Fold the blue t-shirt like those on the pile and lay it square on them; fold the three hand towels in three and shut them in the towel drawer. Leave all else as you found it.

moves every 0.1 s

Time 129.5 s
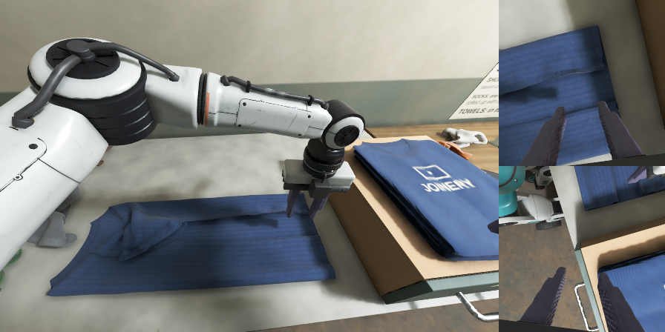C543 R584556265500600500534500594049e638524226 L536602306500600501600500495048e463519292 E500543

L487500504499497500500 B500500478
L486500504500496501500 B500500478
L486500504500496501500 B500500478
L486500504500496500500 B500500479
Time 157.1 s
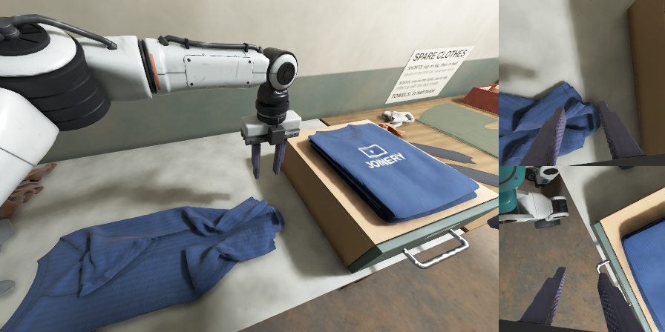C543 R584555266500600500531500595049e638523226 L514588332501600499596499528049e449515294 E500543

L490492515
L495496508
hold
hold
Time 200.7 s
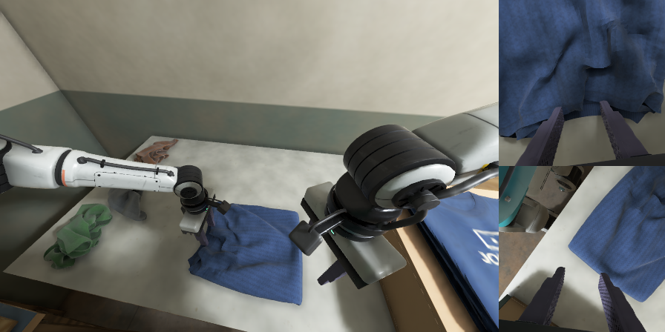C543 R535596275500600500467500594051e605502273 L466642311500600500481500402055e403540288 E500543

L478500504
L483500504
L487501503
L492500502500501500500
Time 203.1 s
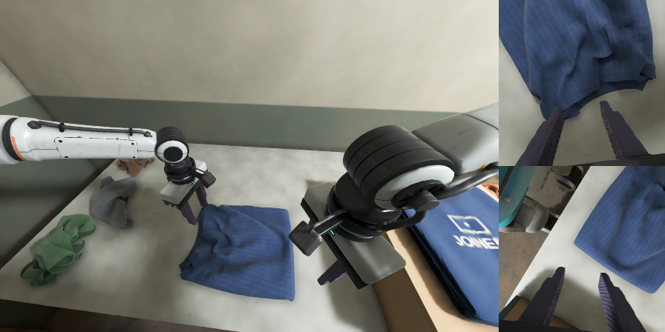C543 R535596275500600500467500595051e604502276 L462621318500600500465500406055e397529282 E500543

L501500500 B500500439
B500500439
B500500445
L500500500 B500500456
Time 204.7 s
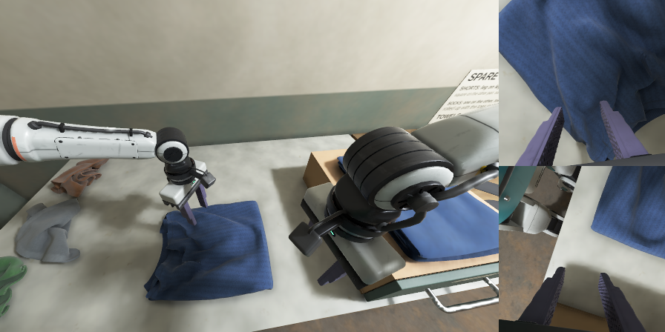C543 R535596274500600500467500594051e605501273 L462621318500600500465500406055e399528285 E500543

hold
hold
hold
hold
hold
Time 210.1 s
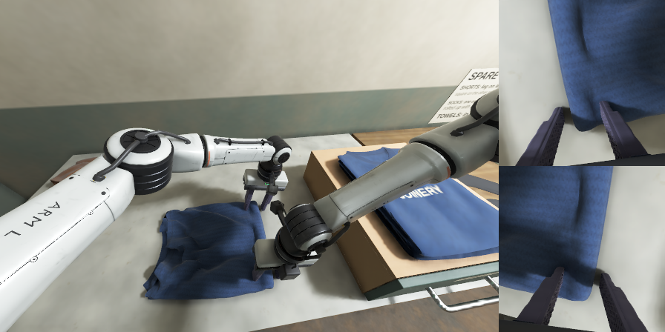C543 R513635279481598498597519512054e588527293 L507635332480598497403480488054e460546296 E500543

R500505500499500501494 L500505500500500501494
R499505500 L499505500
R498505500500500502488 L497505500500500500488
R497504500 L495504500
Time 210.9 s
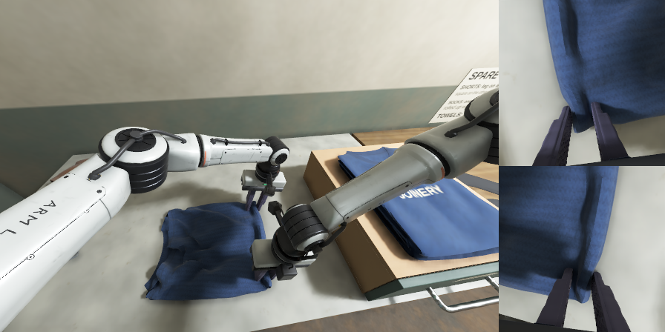C543 R512636279480598497597520512028e587528293 L505636332480598498403479488029e458545297 E500543

R496502500500500501495 L496502500500500500493
R497502499 L496502500
R497502499500500500492 L496502499500500500493
R497501500 L496502499
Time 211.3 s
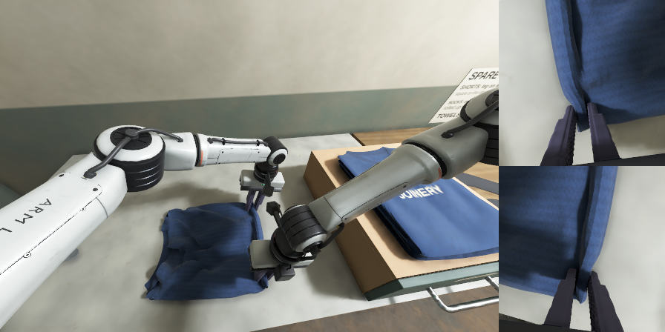C543 R510635279479598498597521512018e586528294 L504635332480598498403479488018e456545297 E500543

R497502500500500500492 L496502500499500500492
R497502500 L496502500
R498503500500500499493 L495503500500500500493
R497503499499500499493 L495503500
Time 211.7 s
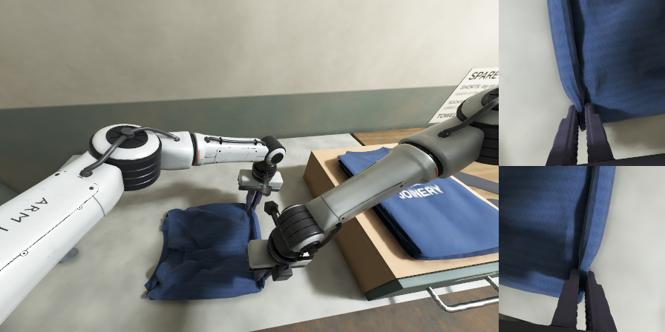C543 R509635279479598498597521512010e585528294 L502635332480598498403480489011e455544297 E500543

R497503499499500500495 L495503499500500501495
R497503499500500500495 L496503499499499501495
R497502499 L497503499
L497503499500500500500
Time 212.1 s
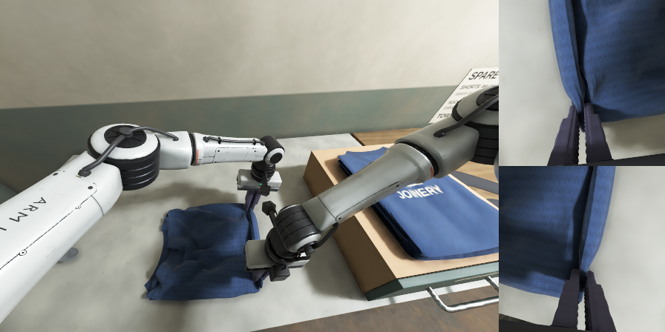C543 R508635279479598498597521512008e584529295 L501635331479598497403479488009e454544297 E500543

hold
hold
R500503499
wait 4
R500499499 L498500500
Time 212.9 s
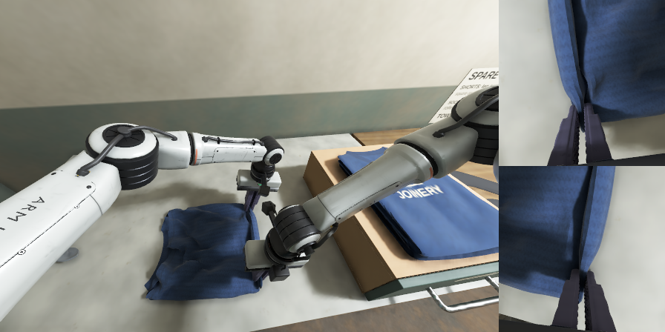C543 R508635279479598498597521512008e583529295 L501635331479598498403479488009e454544298 E500543

R499495499 L498496500
R498491499e498491499 L497491500
R498487499e498488498 L497486499
R497485499 L497485499
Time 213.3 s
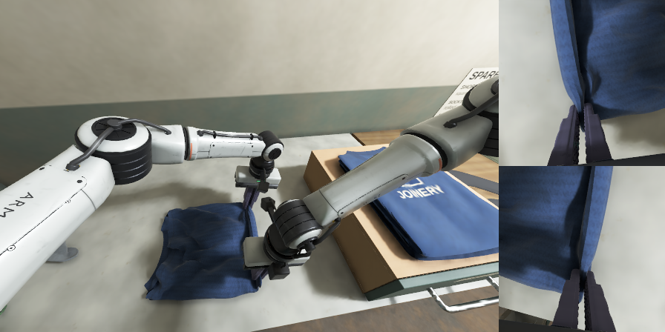C543 R507631278479598498597521512008e583525294 L500631331479598498403479488008e452541298 E500543

R497485499 L497485500
R498485500e501495498 L497485500e496488500
R498486500e501490497 L498485500e497488500
R498489500 L498488500e497492500
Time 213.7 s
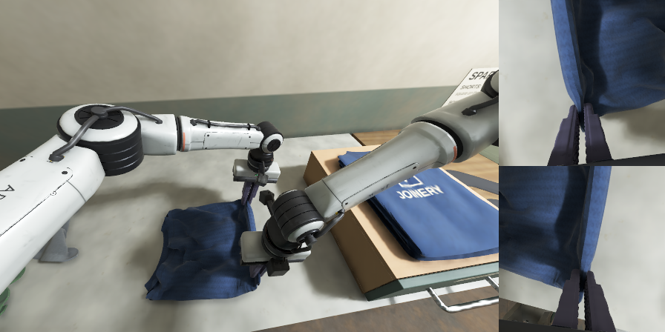C543 R506624278480598498597521512008e584521293 L499624331479598498403479488008e450537298 E500543

R498492499 L498492500e498496500
R499495500
hold
L500500500
R500501500
hold
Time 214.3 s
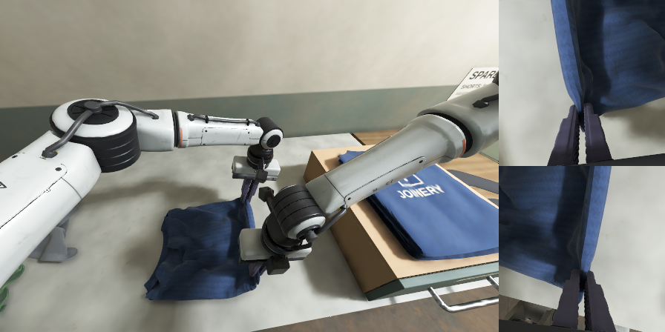C543 R505621278480598498597521512008e584519292 L498622331479598498403479488008e449535298 E500543

L500500500
hold
R498497500 L499497500500500499500
R495491499500500499500 L497491500500500498500
R491484499500500497500 L494484499500500497500
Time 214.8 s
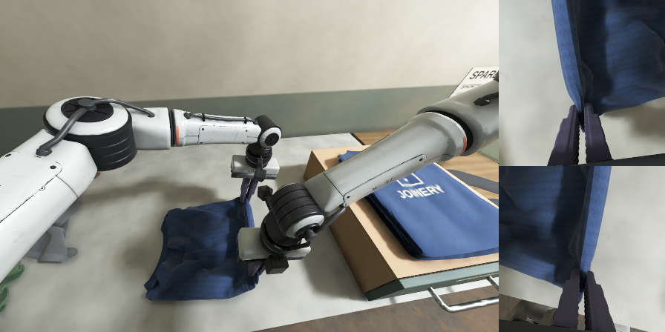C543 R504620278480598498597520512008e583518292 L498620331480598498403480488008e447534298 E500543

R488478499500500495500 L491478499500500496500
R487474499500500495500 L490474500500500496500
R487474500501500496500 L490473500500500496500e478483497
R488474500501500496500 L491473500500500496500e479483496
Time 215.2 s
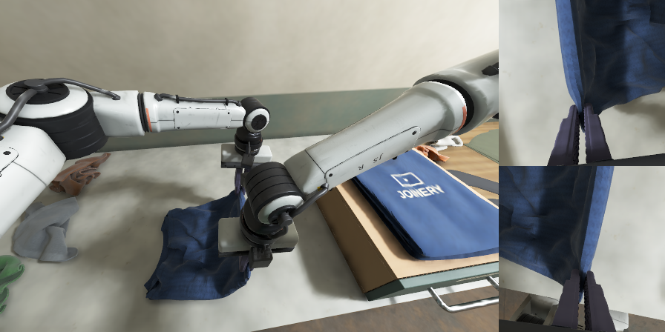C543 R499609278487599498598513512008e575511292 L494609331487599498402487488008e438528297 E500543

R490473501500500495500 L491473500500500495500e480485496
R491473501500500495500 L491473501500500495500
R492473501501500495500 L492473501500500495500
R494473502501500495500 L492473501500500496500
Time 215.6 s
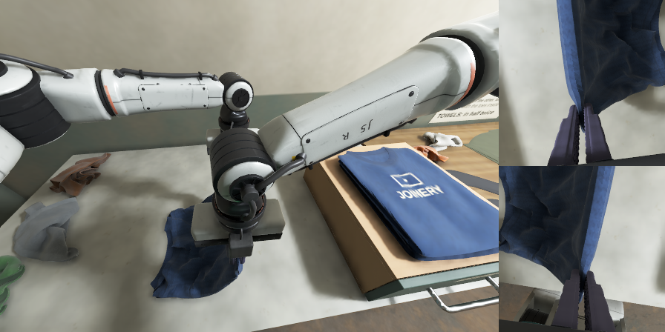C543 R495597278494600499599506512008e569505290 L490597331494600499401494488008e428522295 E500543

R496473502500500496500 L492472502501500496500
R498473502500499496500 L493472502501499496500
R499473503501497495500 L494473501500498496500
R499472504501496495500 L494472502501496495500e488487493
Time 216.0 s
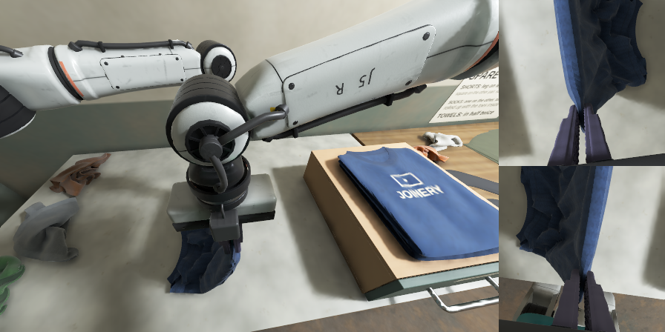C543 R494585279501600500599499514008e565499287 L487585332501600500401501486008e422518293 E500543

R500472504501495496500 L493472503501495496500
R501472505502495496500 L494472503501495496500
R502472506502495495500 L495472503501495496500
R502472506501495495500 L494472504501494496500
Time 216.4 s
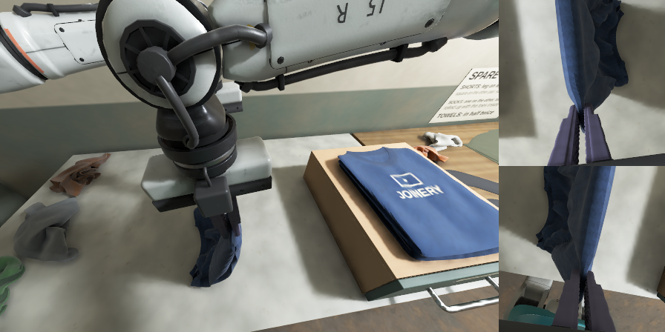C543 R494572281508600502597492521008e563495284 L484572333507600503403508479008e417513290 E500543

R503472506501495496500 L494471504501494496500
R505472507501494496500 L495471504501495496500e494489493
R505471508501494496500 L495472505501495496500e495488492
R506471508501495495500 L495472505501495496500
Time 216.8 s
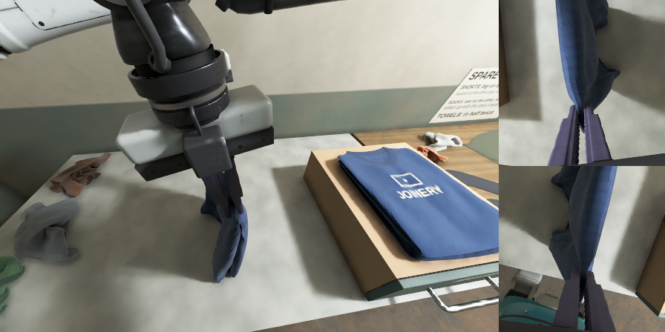C543 R496559284513599504595486529008e562491281 L481559335513599505405514471008e414509287 E500543

R507472509501495495500 L495471505501494496500
R507475508501495496500 L496474505501495496500
R507480506501496497500 L497480504501496497500
R505488504501498498500 L499488503500498498500
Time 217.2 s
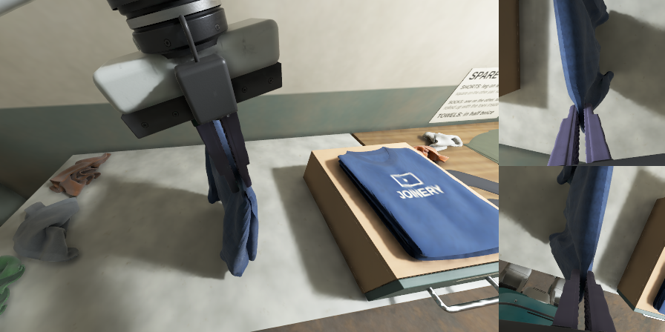C543 R499548287518598507591480536008e561488279 L480548337518598508409520464008e414506285 E500543

R502495502
hold
hold
hold
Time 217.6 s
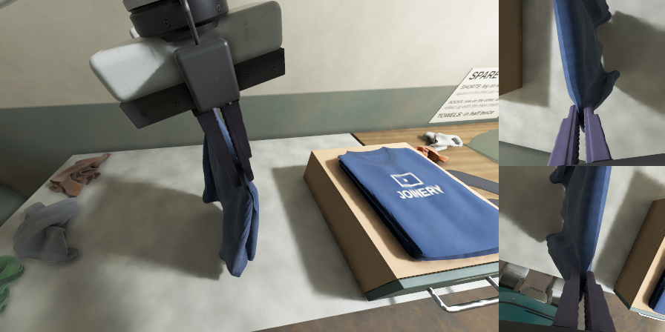C543 R499547288519598507591480536008e561487278 L480547337519598507409520464008e414505285 E500543

hold
hold
hold
hold
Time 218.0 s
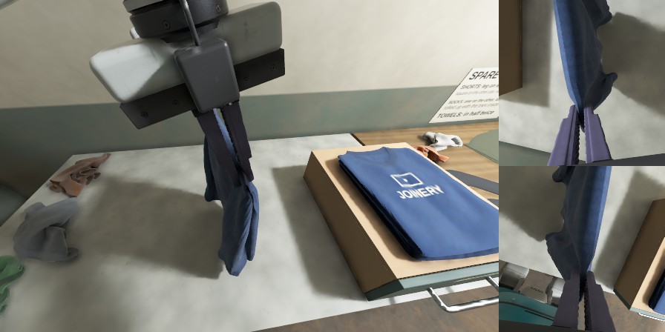C543 R499547288519598507591480536008e561487278 L480547337519598507409520464008e414505285 E500543

hold
hold
R500500500
hold
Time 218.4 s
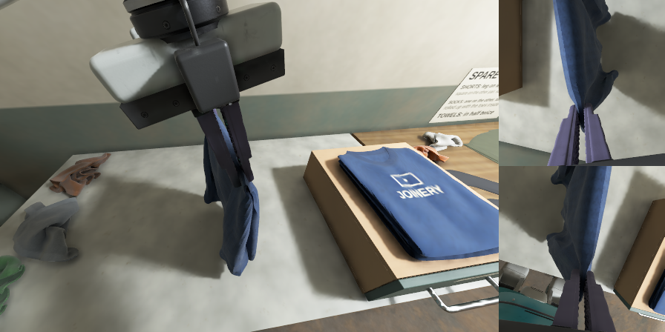C543 R499547288519598507591480536008e561487278 L480547337519598507409520464008e414505285 E500543

hold
hold
hold
hold
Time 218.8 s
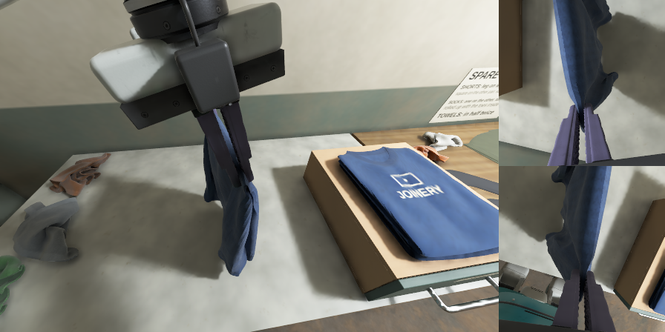C543 R499547288519598507591480536008e561488278 L480547337519598507409520464008e414505285 E500543

R504495504502497498500e500491492 L498495501501497498500
R508490509503493497500e501486487 L496490503503493497500
R511485514504490496500e503486486 L494484504504490496500
R514481518504488495500e503485483 L494481506505488495500
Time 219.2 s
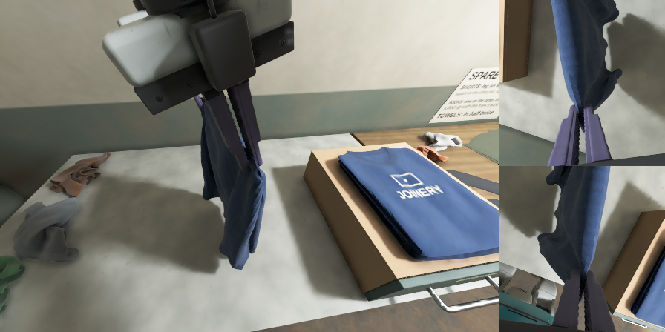C543 R503542293523596514585473545008e562483274 L478542339523596514415527455008e411504283 E500543

R515480521505487494500e503483480 L494480507505487494500
R515480521506487494500e504486484 L494480507505487494500
R515480521506487494500e505492491 L494480506505487494500
R514480522505487494500e505493490 L495480506505487494500
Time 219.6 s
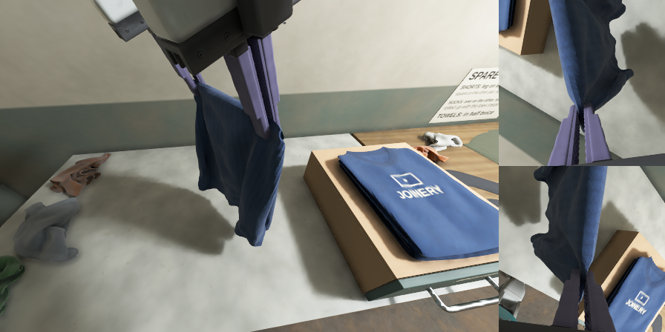C543 R510533302527593526572463559008e564478268 L475533342527592527429538441008e406502279 E500543

R514480523505487494500e504491487 L496481506505487494500
R513480522505487494500e506493491 L497481506505487494500
R512480522506487494500e507497496 L497481506505487494500
R512481523506487494500e508499498 L498481506505487494500
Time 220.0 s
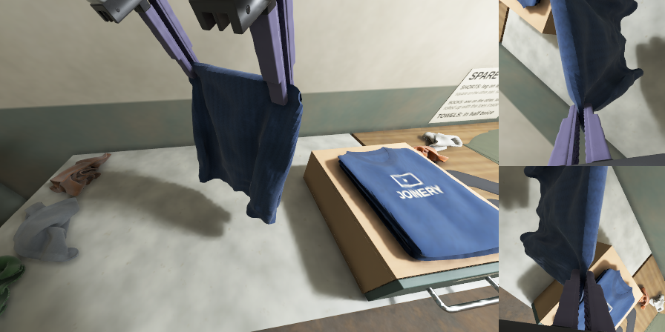C543 R515526311529588537557453567008e567475264 L474526344529588538443547433008e403499275 E500543

R511481523506487494500e509500498 L498481506505487495500
R510481523506487495500e510500498 L499481505505487495500
R510481524506487496500e513500498 L499482505506487496500
R510481525507487497500 L500482506507488497500
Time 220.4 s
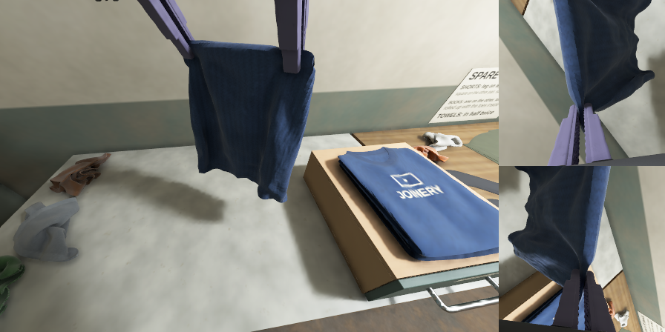C543 R520516323526582552537442573008e572475263 L473516347526581552463558427008e402496272 E500543

R510482525508488498500 L501482505508488498500e504487491
R509482525508488498500 L501482505508488499500
R509482525508488498500 L501481505508488498500
R508482526508488498500 L501482505507488498500
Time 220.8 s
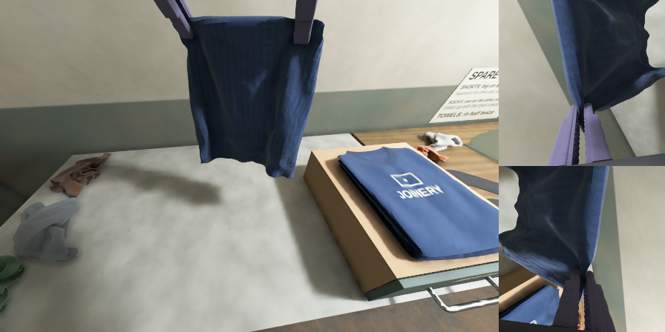C543 R525508334517574565522433571008e579477263 L474508349517574565478567429008e405491269 E500543

R507483526508488498500 L502483504507488498500
R507483527508488498500 L503482504508488498500
R507483527508487498500 L504483504508488498500
R506483526507488498500 L503483504507488498500
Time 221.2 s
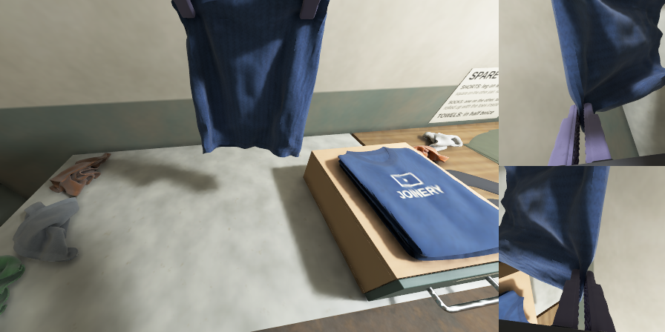C543 R528501346506566575506425566008e587480264 L475501351506566575493576435008e409486267 E500543

R505486522506490498500 L503486504506490498500
R503490516505493499500 L502490503504493499500
R501494508 L501495501502496500500
R500498502501499500500
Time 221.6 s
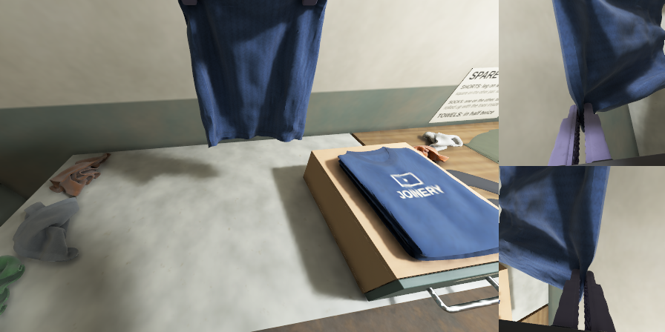C543 R529497352500562579500421562008e590482265 L476497352500562579500579438008e414483266 E500543

hold
hold
hold
hold
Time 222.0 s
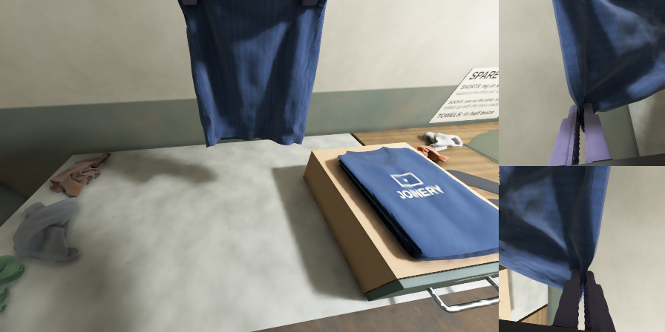C543 R529497352500562579500421562008e590482265 L476497352500562579500579438008e414483266 E500543

R500500499
hold
hold
hold
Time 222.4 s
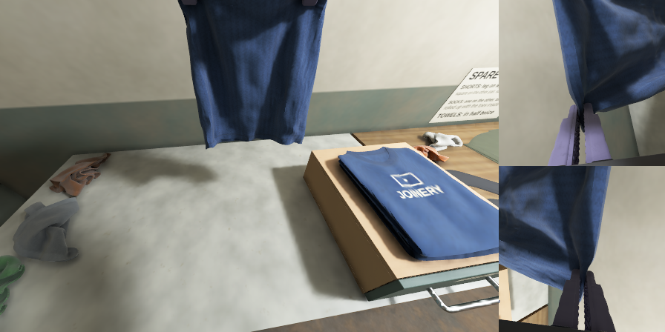C543 R529497352500562579500421562008e590482265 L476497352500562579499579438008e414483266 E500543

hold
hold
hold
hold
